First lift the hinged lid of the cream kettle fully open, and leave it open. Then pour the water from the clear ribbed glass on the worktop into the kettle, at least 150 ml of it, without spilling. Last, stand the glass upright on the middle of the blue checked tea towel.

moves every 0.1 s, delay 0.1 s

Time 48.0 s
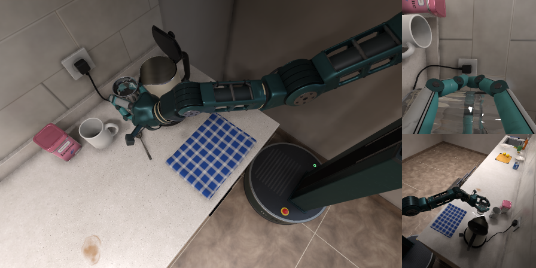C564 R439624337412514546512414550011t500492652i502501650m474515648e557602332

hold
hold
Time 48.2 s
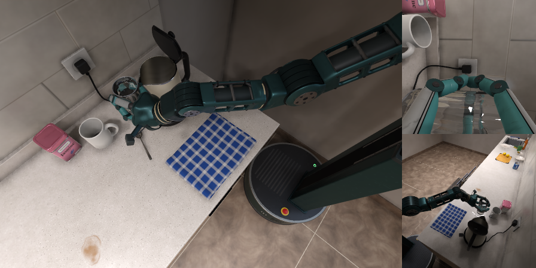C564 R439624337412514546513414550011t500492652i502501650m474515648e557602332

R502498500
hold
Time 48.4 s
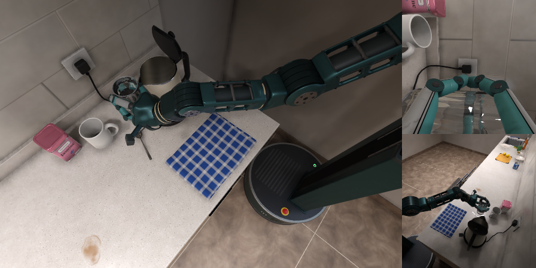C564 R439624337412514546513414550011t500492652i502501650m474515648e557602332

hold
hold
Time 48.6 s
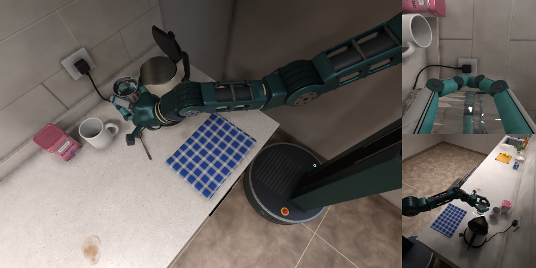C564 R439624337412514546512414550011t500492652i502501650m474515648e557603332

R502491502496500502500
R503483505490500504500
